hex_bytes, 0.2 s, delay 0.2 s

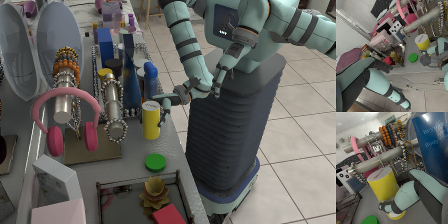R -32 565 647, -33 37 -87, -93 0 36, 42, tips 13 12 104, 17 66 105, 3 68 105. L 159 435 650, 0 100 1, 59 -1 81, 79, tips 13 7 104, 18 -85 106, 3 -85 105. Camera 648, 2 63 77, 100 -3 0

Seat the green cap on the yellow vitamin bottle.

7CF73666488E7FE7C4A8C8008008008008008008008008008666289458057F8753080800800800800800800800800800
